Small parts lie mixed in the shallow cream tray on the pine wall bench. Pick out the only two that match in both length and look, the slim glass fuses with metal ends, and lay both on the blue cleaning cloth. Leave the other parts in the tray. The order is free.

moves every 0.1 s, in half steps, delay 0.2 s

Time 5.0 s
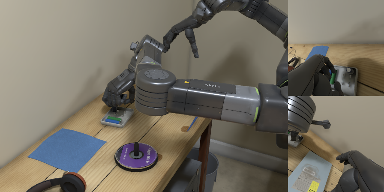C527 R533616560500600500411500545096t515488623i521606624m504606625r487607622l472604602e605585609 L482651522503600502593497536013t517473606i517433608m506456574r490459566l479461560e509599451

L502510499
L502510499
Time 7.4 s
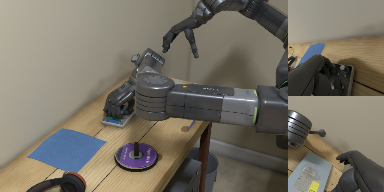C527 R533616560500600500411500545096t515488623i521606624m504606625r487607622l472604602e604585609 L481661522499600499593501537002t517467606i519443608m506456574r490459566l479461560e509603452

Lt500496500i500505500
Lt500501500i500501500
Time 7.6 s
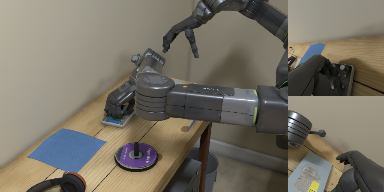C527 R533616560500600500411500545096t515488623i521606624m504606625r487607622l472604602e605585609 L481661522499600499593501536000t517466606i519445608m506456574r490459566l479461560e509603452

Lt501499498i501502498m500500498r500500499l500500499
Lt501497497i501503497m500500497r500500497l501500497
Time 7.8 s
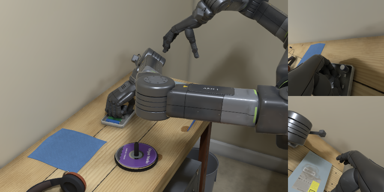C527 R533616560500600500411500545096t515488623i521606624m504606625r487607622l472604602e605585609 L481660522499600499593501536000t517465607i519447608m506456574r490459566l479461560e509603452

Lt501496498i501504498m500500497
Li500503499m500500497r500500497l501499497
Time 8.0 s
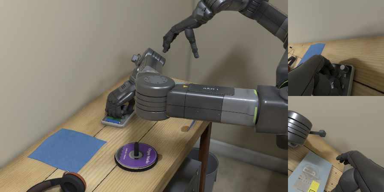C527 R533616560500600500411500545096t515488623i521606624m504606625r487607622l472604602e605585609 L481661522499600499593501536000t518465606i519447607m506456573r490460565l478461559e509603452

Lm500500497r500500497l501499497
Lm500500497
